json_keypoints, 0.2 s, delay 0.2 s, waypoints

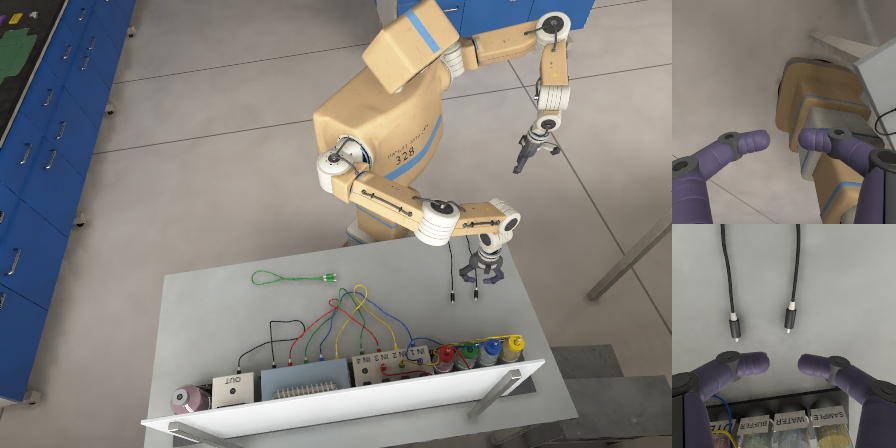R 448 -133 93, 7 -12 -99, 85 53 0, 22, tips 0 -20 130, 0 19 130. L 339 295 171, -13 -3 -99, 24 -97 0, 21, tips 0 19 130, 0 -19 131. Base. Camera 553 -791 1312, -41 38 -83, 77 64 -9
{"right": {"points": [439.8, -119.3, 211.6, 430.4, -144.1, 92.7, 465.7, -122.1, 92.6], "thumb": [0.0, -19.5, 130.0], "index": [0.0, 18.6, 130.4]}, "left": {"points": [354.8, 299.5, 289.4, 343.9, 275.2, 170.6, 334.0, 315.5, 170.5], "thumb": [0.0, 19.4, 130.2], "index": [0.0, -18.6, 130.6]}, "base": [0.0, 0.0, 0.000]}

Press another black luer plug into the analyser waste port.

{"right": {"points": [438.8, -119.4, 212.0, 429.7, -144.2, 93.1, 464.9, -122.3, 93.1], "thumb": [0.0, -20.2, 130.1], "index": [0.0, 19.2, 131.0]}, "left": {"points": [353.3, 299.5, 289.8, 342.6, 275.3, 170.9, 332.7, 315.7, 170.9], "thumb": [0.0, 19.6, 130.3], "index": [0.0, -18.9, 130.8]}, "base": [11.5, 0.2, 0.000]}
